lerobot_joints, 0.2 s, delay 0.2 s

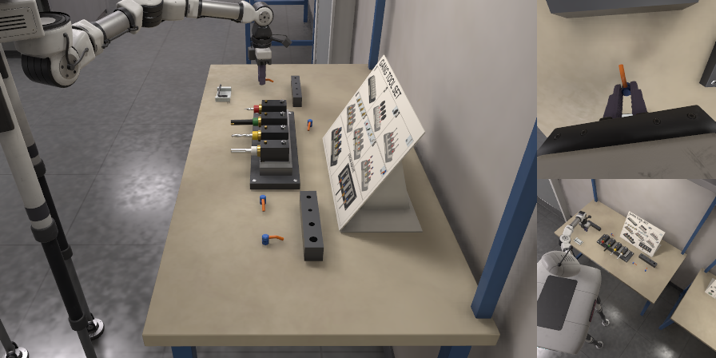R joints -40 99 110 54 71 80 5, 887 175 920, -1 0 -100, -28 -96 0, 15. Torso joints 676. Base. Camera 221 -1259 1610, 35 74 -57, 90 -44 0
{"j1.pos": -40.4, "j2.pos": 98.8, "j3.pos": 110.1, "j4.pos": 54.4, "j5.pos": 71.0, "j6.pos": 79.8, "j7.pos": 5.4, "grip.pos": 13, "t1.pos": 676.2, "forward.pos": 0.0, "left.pos": 0.0, "turn_left.pos": 0.0}

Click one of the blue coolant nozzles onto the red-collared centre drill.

{"j1.pos": -42.3, "j2.pos": 101.1, "j3.pos": 106.7, "j4.pos": 62.6, "j5.pos": 72.4, "j6.pos": 81.4, "j7.pos": 30.0, "grip.pos": 0, "t1.pos": 676.3, "forward.pos": 0.0, "left.pos": -0.2, "turn_left.pos": 0.0}
